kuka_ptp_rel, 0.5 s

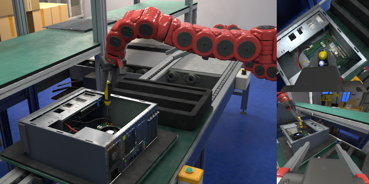R joints 31 11 -2 25 62 -31 -44, 703 -182 1127, 70 64 -32, 67 -74 -4, 80. L joints -9 29 13 6 21 -30 -49, 813 191 1091, 37 -24 -90, -59 -81 -3, 23. Torso joints 781. Camera 237 1121 1518, 40 -83 -38, -90 -43 -1

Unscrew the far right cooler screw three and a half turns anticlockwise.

L: PTP_REL {A1 0.25, A2 -0.08, A3 -0.21, A4 -0.25, A5 0.02, A6 0.39, A7 -0.27}
L: GRIP(0.0)
